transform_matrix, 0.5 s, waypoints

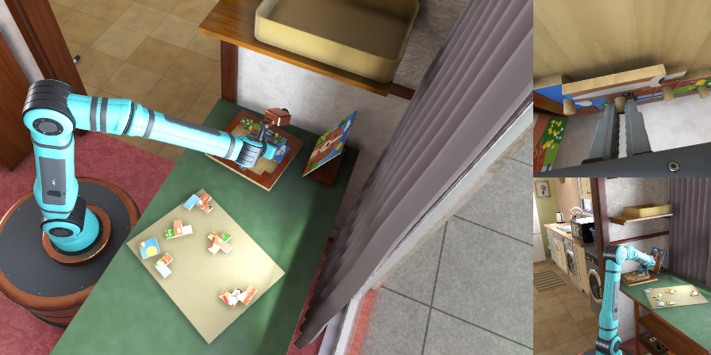R 768 311 54, 28 71 -65, -93 37 0, 9. Camera 783 -594 1239, 0 54 -84, 99 13 8
matrix: -0.239 -0.930 0.278 0.768 -0.606 0.367 0.706 0.311 -0.759 0.000 -0.651 0.054; gripper: 0.009

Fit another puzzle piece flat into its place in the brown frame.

matrix: -0.239 -0.930 0.278 0.769 -0.606 0.366 0.706 0.313 -0.759 0.000 -0.651 0.043; gripper: 0.000
